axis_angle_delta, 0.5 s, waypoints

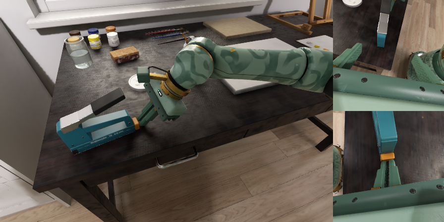R 574 -60 771, 13 59 -79, 95 15 27, 5. L 513 200 907, 11 -76 -65, -99 -11 -4, 110. Camera 277 -26 1108, 66 -22 -72, -32 -95 0

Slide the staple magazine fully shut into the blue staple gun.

right position: 0.3 -1.7 2.0; rotation: 0.75 0.15 0.64 0.1; gripper: 0.7
left position: 0.0 0.0 0.0
